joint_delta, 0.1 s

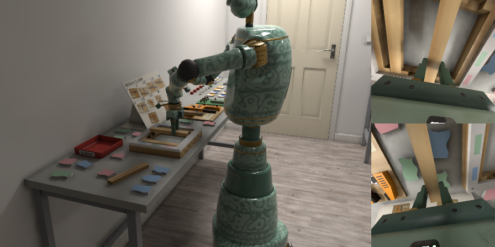R joints 39 24 -48 102 95 -138 -56, 417 -140 101, 1 -1 -100, 34 94 -1, 29. L joints 86 25 -119 99 97 -70 78, 406 114 65, 0 0 -100, -35 -94 0, 29. Torso joints 441. Base. Camera 304 1821 708, 3 -94 -33, -100 -2 -1

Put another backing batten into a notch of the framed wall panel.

R500500500500501500500490 L489497499489489507496471 B500500500
